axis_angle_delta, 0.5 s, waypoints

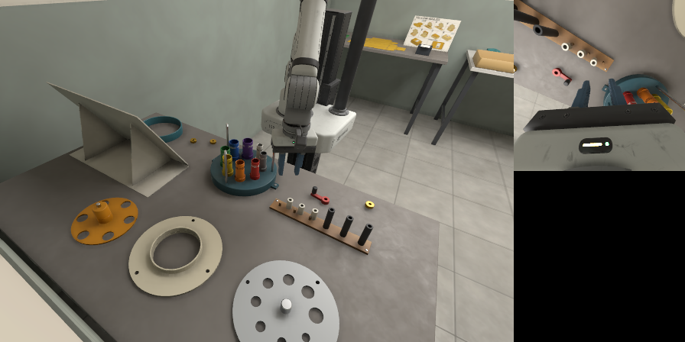R 484 219 139, 2 1 -100, 66 -76 1, 35. Base. Camera 990 458 578, -64 -44 -63, -60 80 5

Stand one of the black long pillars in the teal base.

position: 0.7 14.7 -3.6; rotation: -0.08 0.09 0.99 14.8
base: 0.0 0.0 0.0
